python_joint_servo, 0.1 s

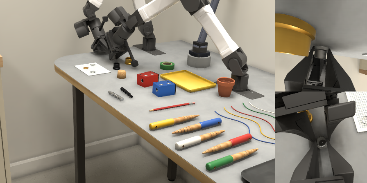R joints -21 17 129 56 47 60, 299 -239 38, -1 73 -68, 100 0 -1, 22. L joints 60 42 84 9 68 -20, 299 -220 13, 1 -76 -65, 100 1 0, 30. Camera 1155 1305 544, -51 -78 -37, -85 53 3
right.servo_j([-0.372, 0.293, 2.243, 0.984, 0.826, 1.051])
right.gripper.move(0.022)
left.servo_j([1.055, 0.727, 1.460, 0.165, 1.194, -0.343])
left.gripper.move(0.030)

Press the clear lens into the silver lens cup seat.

right.servo_j([-0.373, 0.292, 2.240, 0.985, 0.830, 1.051])
left.gripper.move(0.027)
